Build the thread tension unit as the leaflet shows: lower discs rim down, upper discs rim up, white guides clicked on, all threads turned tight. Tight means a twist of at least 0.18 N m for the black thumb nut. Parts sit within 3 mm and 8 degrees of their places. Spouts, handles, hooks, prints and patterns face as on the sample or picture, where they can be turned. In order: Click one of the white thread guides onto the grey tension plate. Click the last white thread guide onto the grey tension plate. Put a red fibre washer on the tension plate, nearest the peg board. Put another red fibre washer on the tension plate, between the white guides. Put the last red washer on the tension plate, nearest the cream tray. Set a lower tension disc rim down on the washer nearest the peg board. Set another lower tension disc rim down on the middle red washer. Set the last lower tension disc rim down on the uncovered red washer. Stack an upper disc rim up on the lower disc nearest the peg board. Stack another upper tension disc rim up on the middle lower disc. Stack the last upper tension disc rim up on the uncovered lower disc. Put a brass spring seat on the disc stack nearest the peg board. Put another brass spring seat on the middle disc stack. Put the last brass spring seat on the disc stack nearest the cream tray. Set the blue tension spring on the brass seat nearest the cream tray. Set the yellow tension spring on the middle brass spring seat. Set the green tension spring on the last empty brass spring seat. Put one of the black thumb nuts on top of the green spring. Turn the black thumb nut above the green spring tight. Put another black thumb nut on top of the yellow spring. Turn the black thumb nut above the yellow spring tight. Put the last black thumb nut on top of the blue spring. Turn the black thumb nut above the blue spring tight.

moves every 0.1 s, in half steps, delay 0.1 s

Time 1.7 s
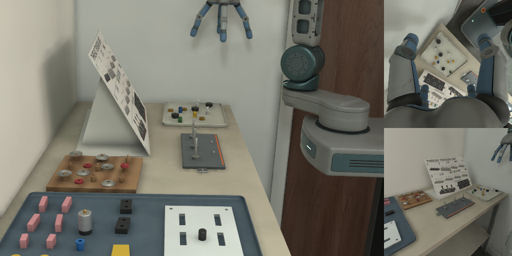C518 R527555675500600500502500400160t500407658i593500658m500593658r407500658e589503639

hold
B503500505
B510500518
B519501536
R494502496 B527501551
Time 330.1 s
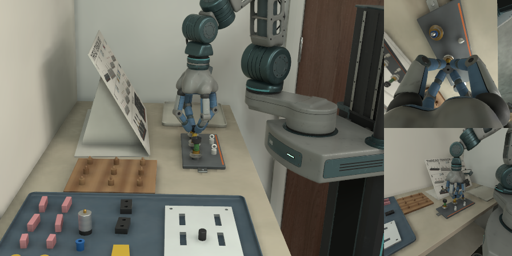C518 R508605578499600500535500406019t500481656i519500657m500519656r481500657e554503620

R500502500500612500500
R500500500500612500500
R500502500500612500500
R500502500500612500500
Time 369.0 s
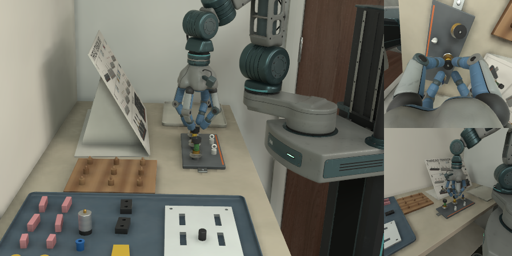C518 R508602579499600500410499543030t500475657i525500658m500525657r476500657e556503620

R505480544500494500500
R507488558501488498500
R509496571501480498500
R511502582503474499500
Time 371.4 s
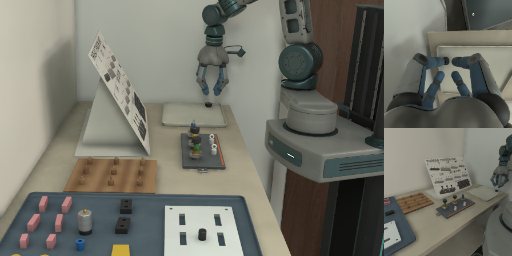C518 R522606684500600506431504428031t500475658i525500658m500525657r474500658e575504647

hold
hold
hold
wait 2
R494512504
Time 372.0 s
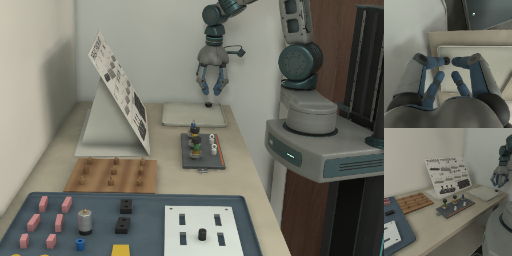C518 R522606685500600507431505428031t500475658i525500658m500525657r474500658e575504647

R490524509
R490538509500498500500
R496546505
R499540502
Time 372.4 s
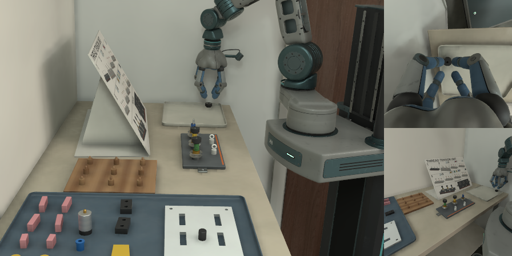C518 R520610686500600507431505428031t500475658i525500658m500525657r474500658e571506649

R498526499
R500516500
R500512500
R500508500
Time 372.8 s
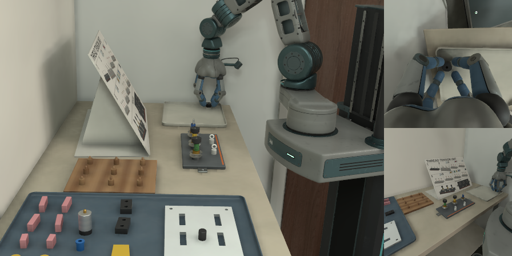C518 R520617686500600507431505427031t500475658i525500658m500525657r474500658e567507651

hold
hold
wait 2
Rt500505500i494500500m500496500r506500500
hold
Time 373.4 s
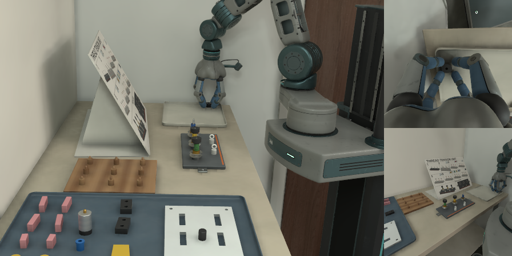C518 R520618686499600507431505427031t500475658i525500658m500525657r475500658e567507652

Rt500505500m500496500
Rt500506500m500495500
Rt500502499i496500498m500497499r504500498
Rt500506497i490500495m500492496r510500495
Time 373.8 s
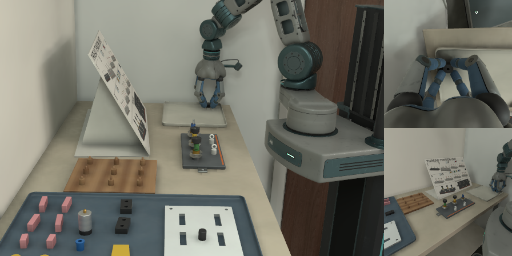C518 R520618686499600507431505427023t500480658i521500658m500522658r479500658e567507652

Rt500509495i484500492m500486493r516500492
Rt500510495i483500492m500485492r517500492
Ri484500492r516500492
hold
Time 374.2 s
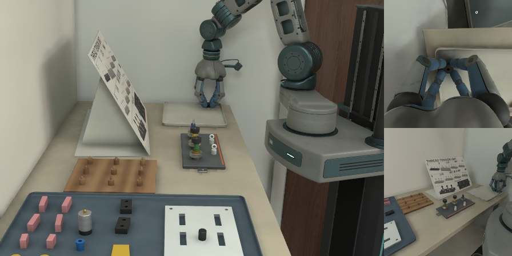C518 R520618686499600507431505427021t500481657i520500657m500521657r481500657e567507652

hold
R500492500
R501484498
R500476489
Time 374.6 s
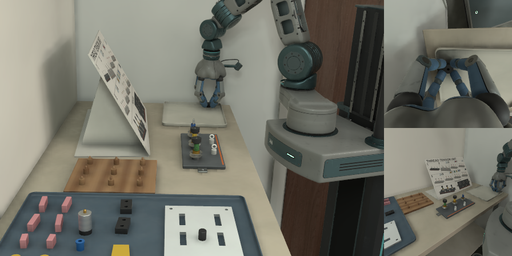C518 R520618686500600507431505427020t500481657i520500657m500520657r481500657e567507651

R495472477500496500500
R493474459501488498500
R491476442500478500500
R489478424498458499500
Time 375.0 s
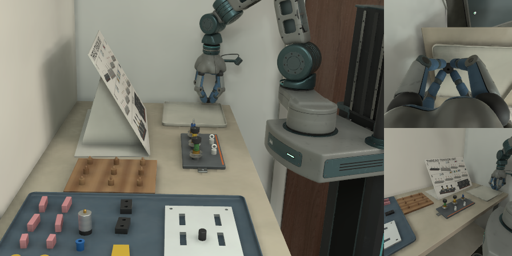C518 R519612681499600507434505425020t500481657i520500657m500520657r481500657e570505648

R487480411498440499500
R484482401498430499500
R486482397498426499500
R486482397498424499500
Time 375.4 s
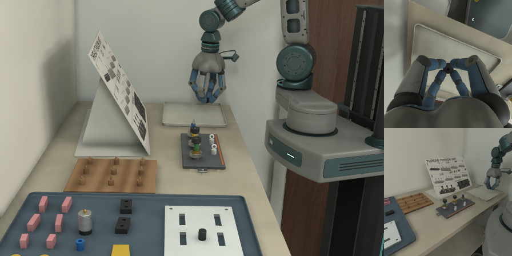C518 R516608663497600506469505405020t500481657i520500657m500520657r481500657e576503641

R486484397499424497500
R484484397499424497500
R484482397498424499500
R484482397498424499500
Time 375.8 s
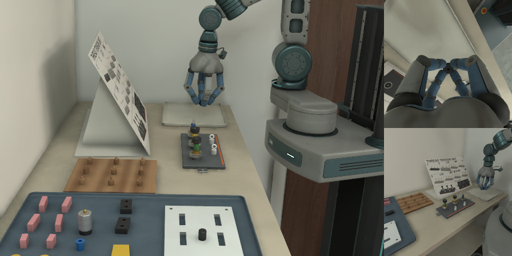C518 R513604641495600504525505403020t500481657i520500657m500520657r481500657e578503638

R484482397498424499500
R484484397499426497500
R485484399499428497500
R487488406498440499500
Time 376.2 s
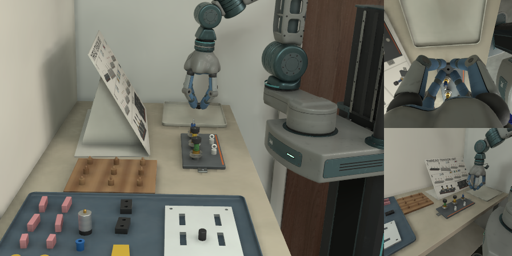C518 R510600619495600500573504432020t500481657i520500657m500520657r481500657e575503636

R488492419498456499500
R490498439498476499500
R492502457500490500500
R496508475
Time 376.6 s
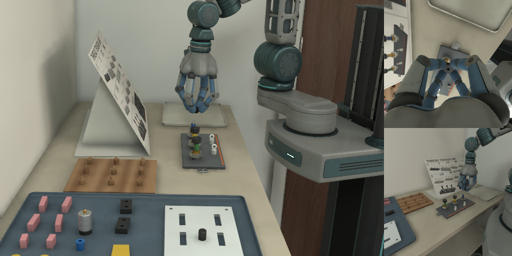C518 R508598602496600499591503459020t500481657i520500657m500520657r481500657e568503632

R500512489
R499510497i484501492r515501493
R500504500
hold
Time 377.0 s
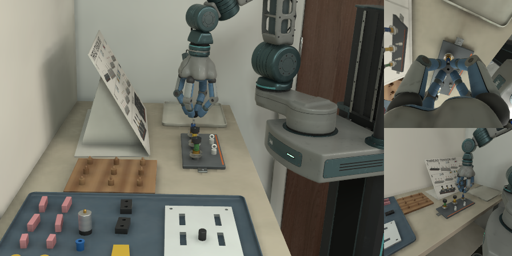C518 R507600598496600499592503461020t500481657i520500657m500520657r481500657e565503631

hold
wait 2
R500504500
R499506502
R499508502
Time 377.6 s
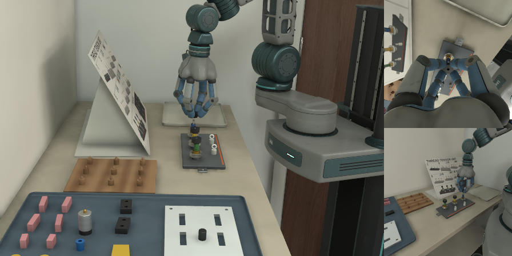C518 R507601598496600499592503461020t500481657i520500657m500520657r481500657e565503631

R500508500
R500506500
R500506500
R500508500
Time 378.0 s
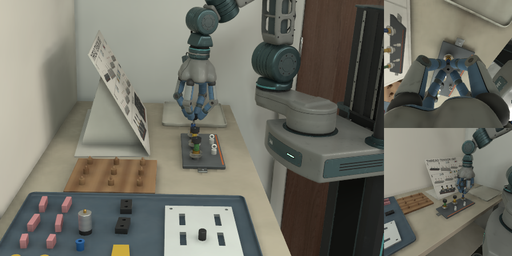C518 R507602598496600499592503461020t500481657i520500657m500520657r481500657e564503630

R500508500
R500506500
R500506500
R500506500
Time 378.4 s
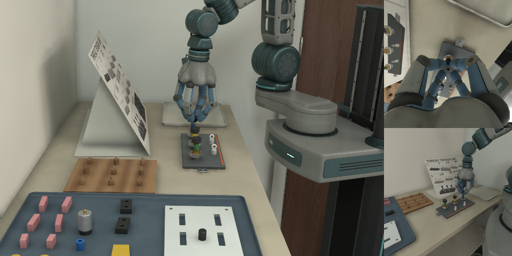C518 R507604598496600499592503461020t500481657i520500657m500520657r481500657e564503630

R500506500
R500506500
R500508500
R500500500i485501493m501486493r515501493
hold
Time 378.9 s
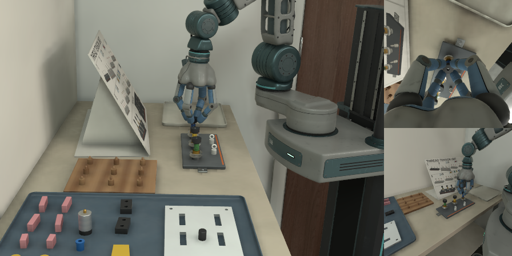C518 R507605598496600499592503461020t500481657i519500657m500520656r481500657e563503629

hold
hold
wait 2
R500500500499498496500
R500500500501498492500
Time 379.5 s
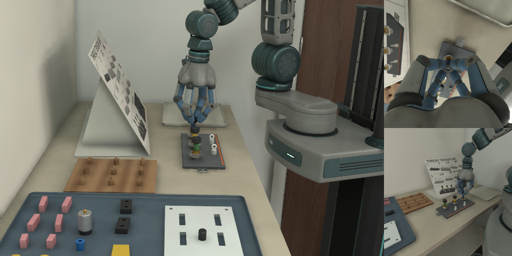C518 R507605598496600499592503461020t500481657i519500657m500520656r481500657e563503629

R500500500502500494500
hold
hold
R500502500501524498500t500510495i482501491m501484492r517501492
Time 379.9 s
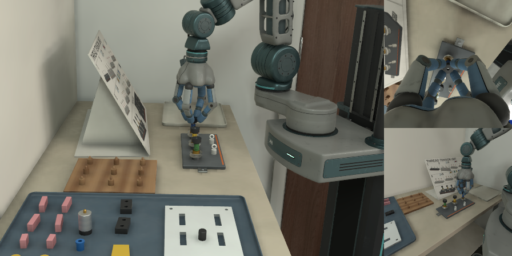C518 R507605598499600499592500461020t500481657i520500657m500520656r481500657e562503629

R502502501501550498500t500511495i482501491m501484492r517501492
R502500501501578498500i482501491r517501491
R502500501500600500500i482501491m501483492r517501491
R503502499500610500500
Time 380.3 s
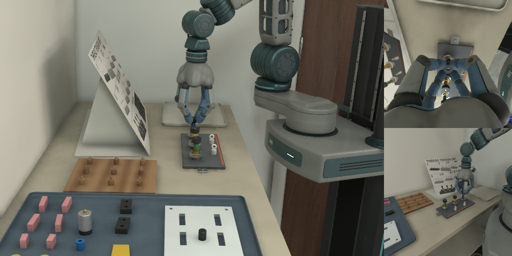C518 R507605598500600500574500433020t500481657i519500657m500520656r481500657e561503628

R502500501499612497500
R500500500499612497500
R500502500501612498500
R501502498500612500500
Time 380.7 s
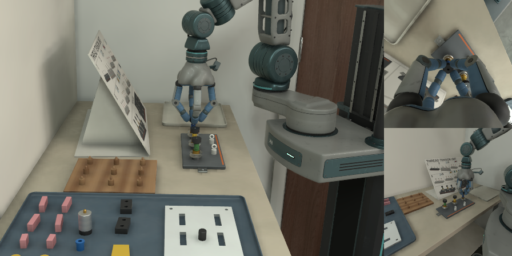C518 R507605598500600499502499400020t500481657i519500657m500520657r481500657e561503628

R500502500500612500500
R500500500498612499500
R500502500499612497500
R500502500498612499500
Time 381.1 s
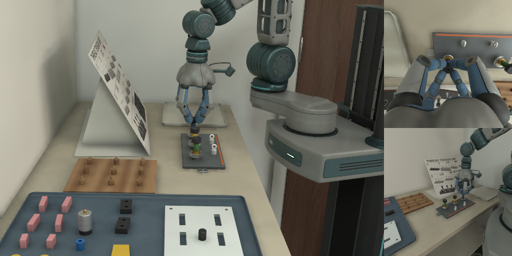C518 R507605598500600500428499431019t500481657i519500657m500520657r481500657e562503628

R500502500500612500500e499500504
R500502500500612500500
R500502500498612499500
R500502500498612499500
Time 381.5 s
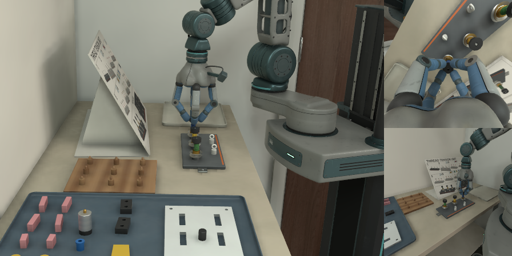C518 R507605598500600500400500506019t500481657i519500657m500520657r481500657e561503628

R500502500500612500500
R500502500500612500500
R500502500500612500500
R500502500498612499500
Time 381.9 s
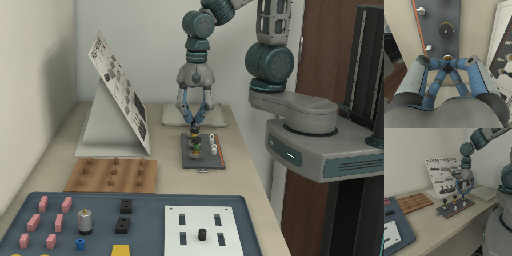C518 R507605598500600500429500571019t500481657i519500657m500520657r481500657e562503627

R500502500500612500500
R502502501500612500500e499500502
R502502501500612500500
R502502501500612500500
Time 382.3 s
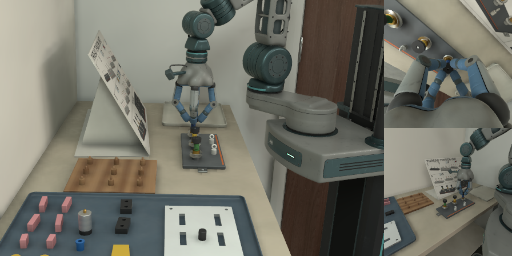C518 R507605597500600500514500599019t500481657i519500657m500520657r481500657e562503627

R502502501501604498500
R502502501501566498500
R502502501500526500500
hold
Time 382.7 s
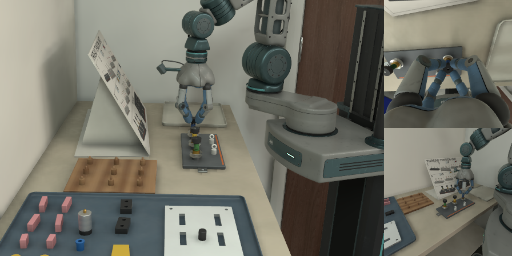C518 R507605598500600499574500567019t500481657i519500657m500520657r481500657e562503626

Ri482501490m501483491r516501492
Rt500508496i486501493m501487493r512501494
R502502501500494500500t500503499i495500498m500496498r504500498
R502502501500488500500t500499500i501500500m500501500r499500500
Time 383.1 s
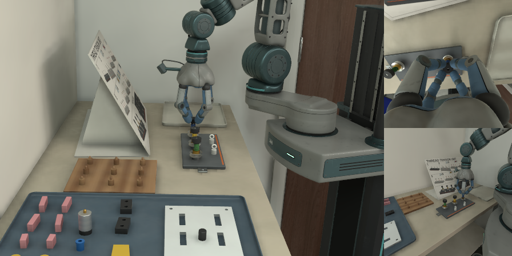C518 R507605598500600499576501565019t500481657i519500657m500520657r481500657e562503626

R502502501500476500500t500497500i503500500m500503500r497500500
R502502501501460498500t500495500i505500500m500505500r495500500
R500502500500436500500t500494500i506500500m500506500r494500500
R500500500500416500500t500494500m500504500
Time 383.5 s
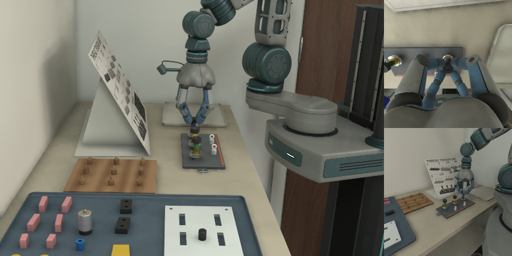C518 R507605598500600499564500577026t500477657i523500658m500523657r478500657e562503626

R500500500500402500500t500497500i502500500
R500500500500394500500t500499500r499500500
R498500499499390502500t500501500
R500498500499390502500
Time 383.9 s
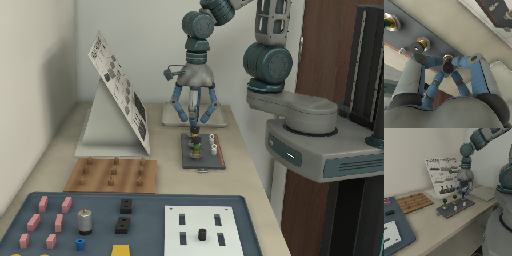C518 R507605598500600500510500599035t500472657i527500658m500526657r473500657e562503626

R500500500500390500500
R500500500500390500500
R500500500500390500500
R500500500499390502500
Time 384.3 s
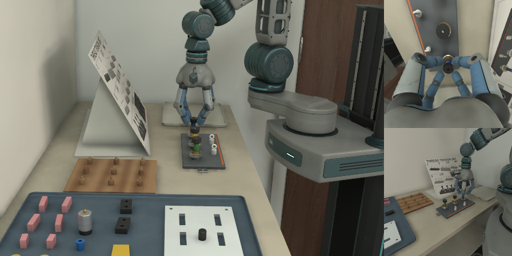C518 R507605598500600499427501569034t500473657i527500658m500526657r473500657e562503627

R500500500499390502500
R500500500500390500500
R500500500500390500500
R498500499500388500500
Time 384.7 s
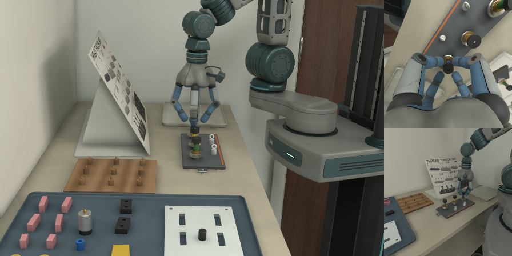C518 R507605598500600499400500494034t500473657i527500658m500526657r473500657e562503627

R500500500502388501500
R500500500501390503500
R500500500499390502500
R500500500500390500500
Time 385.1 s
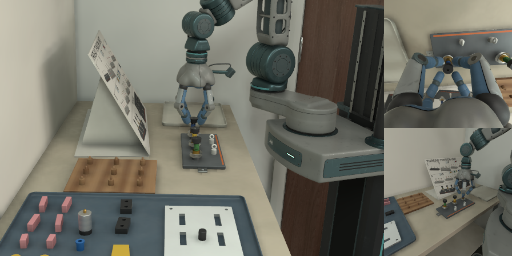C518 R507605598500600500429500430034t500473657i527500658m500526657r473500657e561503627

R501500498500390500500
R501500498500390500500
R500500500501390503500
R500500500501390503500
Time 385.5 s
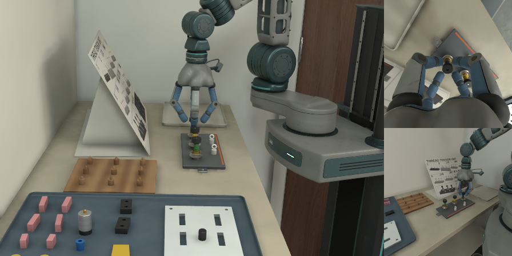C518 R507605598500600499512499401034t500473657i527500658m500526657r473500657e561503627

R500500500500390500500
R500500500500390500500
R499500502500390500500
R500498500499390502500
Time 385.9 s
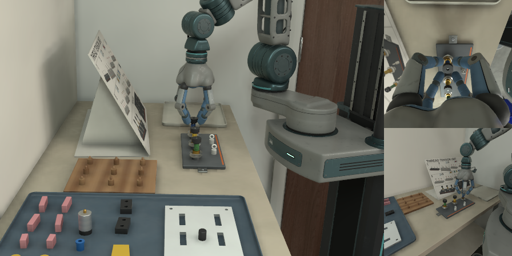C518 R507605598500600499580499441034t500473657i527500658m500526657r473500657e561503628

R500500500499390502500
R500500500499396502500
R500500500502434501500
R500500500502476501500
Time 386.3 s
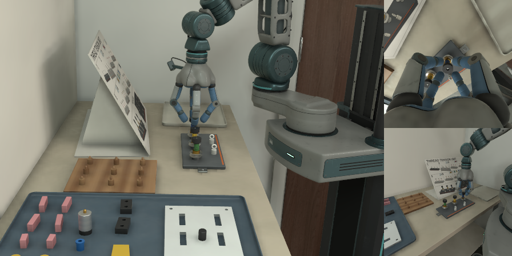C518 R507605598500600499599500516034t500473657i527500658m500526657r473500657e561503628

R500500500500496500500
hold
hold
R500500500500506500500t500505500i494500500m500496501r505500500
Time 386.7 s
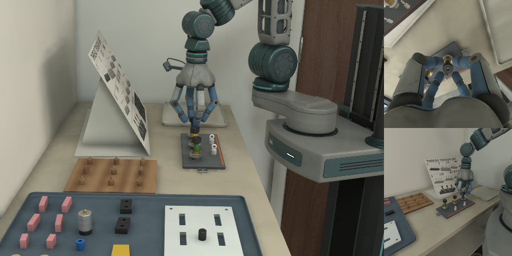C518 R507605598500600499596500527034t500473657i527500658m500526657r473500657e561503628

R500500500500514500500
R500500500500532500500t500505500
R500500500500550500500t500505500i494500500m500495500r505500500
R500500500500574500500t500503500i494500500m500494500r505500500
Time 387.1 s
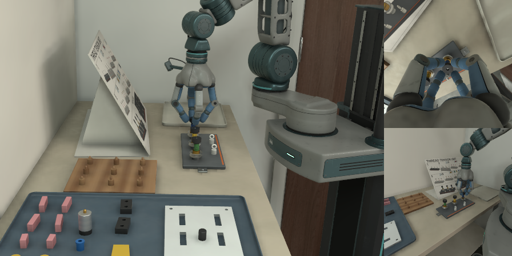C518 R507605598500600499599500515026t500478657i522500658m500523658r477500657e561503628

R500500500500596500500t500499500i499500500m500494500r502500500
R501500498501606498500t500503498i495500497m500496498r503500498
R500500500501608498500t500508497i489500494m500491495r510500495e498502506
R500500500500608500500t500513494i482500490m500485491r517500491
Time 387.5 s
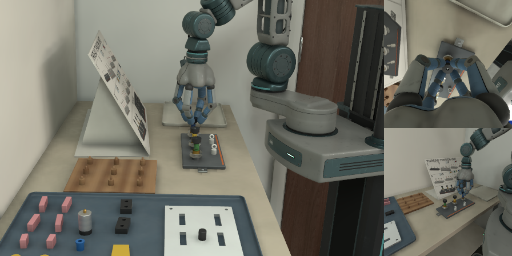C518 R507605598500600500588500453022t500479658i520500658m500519658r479500658e561503627

R502498501500608500500t500512494i481500490m500483490r518500491
R500500500498608499500
R500498500498610499500
R500498500500610500500t500511495
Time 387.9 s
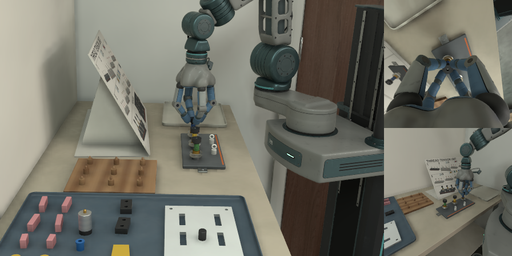C518 R507605598500600500528500404018t500481657i518500657m500519657r481500657e561503628

R500498500501608498500
R500498500501608498500
R500498500498608499500
R500498500500608500500
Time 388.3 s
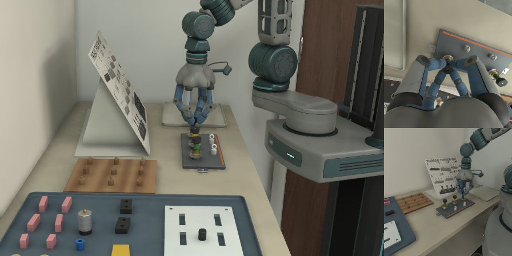C518 R507605598500600500450500413019t500481657i518500657m500519657r481500657e561503628

R502498501500608500500
R502498501500608500500
R502498501498608499500
R502498501499608497500
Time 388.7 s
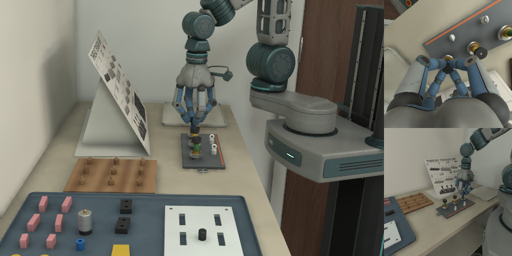C518 R507605598499600500403499475019t500481657i518500657m500519657r481500657e561503627

R502498501501608498500
R502498501500608500500e501500504
R502498501500608500500
R502498501498608499500
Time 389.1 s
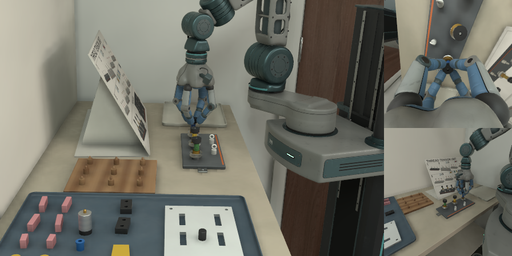C518 R507605598500600500415500552019t500481657i518500657m500519657r481500657e561503627

R502498501500608500500
R502498501500608500500
R502498501500608500500
R503498499501608498500
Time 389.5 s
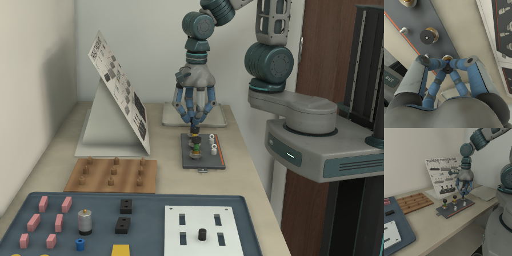C518 R507605598500600499478500597019t500481657i518500657m500519657r481500657e561503627

R503498499501608498500
R502498501500608500500e501500503
R503498499500602500500
R503498499500564500500
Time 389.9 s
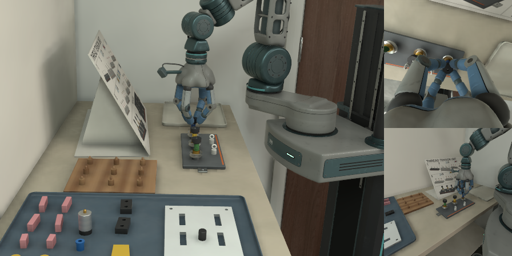C518 R507606598500600500554500584019t500481657i518500657m500519657r481500657e562503626

R501498498500524500500i482499491m500484492r517499491
Ri482499491r517499491
Ri482499491r517499491
Rt500508496i486499493m500488494r513499493
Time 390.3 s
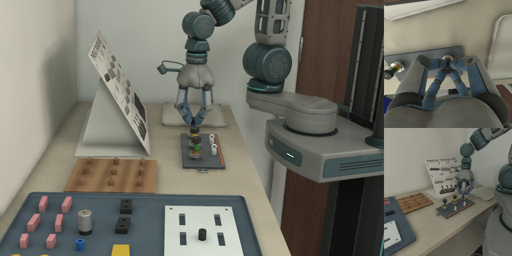C518 R507606598500600500576501565019t500481657i518500657m500519657r481500657e562503626

R503498499500496500500t500503499i495500498m500496498r504500498
R501498498500490500500t500499500i501500500m500501500r499500500
R500498500500476500500t500497500i503500500m500503500r497500500
R500498500500460500500t500495500i505500500m500505500r495500500
R500500500500438500500t500494500i507500500m500506500r494500500
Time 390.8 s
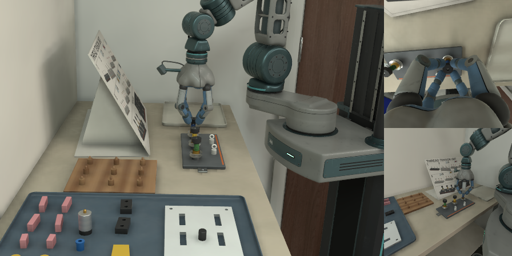C518 R507605598500600500571501571023t500479657i521500658m500521657r479500657e562503626

R500500500500416500500
R500500500500402500500t500498500i503500499
R500500500500394500500i501500499
R500500500500390500500
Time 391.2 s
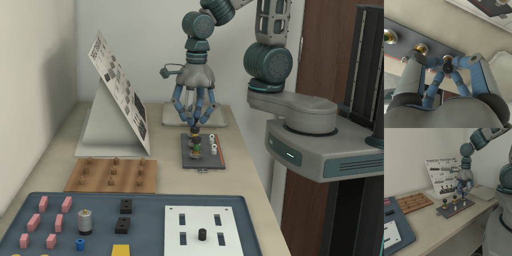C518 R507605598500600500521500598034t500473657i527500658m500526657r474500657e562502626

R500500500500390500500
R500500500499390502500
R500500500499388502500
R500500500500388500500
